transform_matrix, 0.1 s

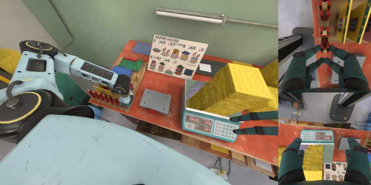R 301 -282 1196, 0 0 -100, -21 98 0, 112, tips 19 -66 131, 19 66 131, -19 66 131, -19 -66 131. L 304 204 918, 0 0 -100, 99 11 0, 14, tips 19 16 131, 19 -15 131, -19 -6 128, -19 6 128. Base. Head 25 60. Camera 112 28 1489, 45 21 -87, 43 -91 0
right matrix: -0.977 -0.214 -0.001 0.301 -0.214 0.977 0.001 -0.282 0.000 0.001 -1.000 1.196; gripper: 0.112; thumb: 0.019 -0.066 0.131; index: 0.019 0.066 0.131; middle: -0.019 0.066 0.131; ring: -0.019 -0.066 0.131
left matrix: -0.107 0.994 0.001 0.304 0.994 0.107 0.004 0.204 0.004 0.002 -1.000 0.918; gripper: 0.014; thumb: 0.019 0.016 0.131; index: 0.019 -0.015 0.131; middle: -0.019 -0.006 0.128; ring: -0.019 0.006 0.128
base: 0.000 0.000 0.000
head: 0.439 1.047

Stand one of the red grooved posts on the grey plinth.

right matrix: -0.977 -0.214 -0.002 0.302 -0.214 0.977 0.000 -0.281 0.002 0.001 -1.000 1.196
left matrix: -0.107 0.994 0.001 0.307 0.994 0.107 0.002 0.201 0.002 0.001 -1.000 0.939; gripper: 0.000; thumb: 0.019 0.005 0.126; index: 0.019 0.003 0.123; middle: -0.019 0.001 0.125; ring: -0.019 -0.001 0.125
